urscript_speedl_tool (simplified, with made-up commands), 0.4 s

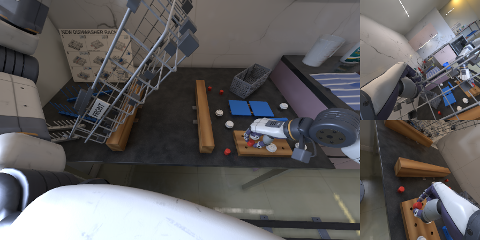R 279 433 231, 3 100 1, -69 2 73, 8, tips 15 31 124, 16 62 126, 7 45 63, -10 42 56, -22 42 51. L -46 35 434, 61 79 -2, -79 61 2, 0, tips 15 -43 123, 23 -48 125, 6 -45 122, -10 -43 56, -22 -42 51. Base. Camera 512, 0 79 62, 100 0 0

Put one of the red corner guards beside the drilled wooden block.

right: speedl(in_tool([-0.012, -0.030, 0.050, 0.01, -0.02, 0.00]), a=5)
right: rq_move(255)
right: set_thumb([0.000, 0.000, 0.000])
right: set_index([0.000, 0.000, 0.000])
right: set_middle([0.000, 0.000, 0.000])
right: set_ring([0.000, 0.000, 0.000])
right: set_little([0.000, 0.000, 0.000])
left: speedl(in_tool([0.000, 0.000, 0.000, 0.00, 0.00, 0.00]), a=5)
left: rq_move(255)
left: set_thumb([0.000, 0.000, 0.000])
left: set_index([0.000, 0.000, 0.000])
left: set_middle([0.000, 0.000, 0.000])
left: set_ring([0.000, 0.000, 0.000])
left: set_little([0.000, 0.000, 0.000])
set_base([0.000, 0.000, 0.000])
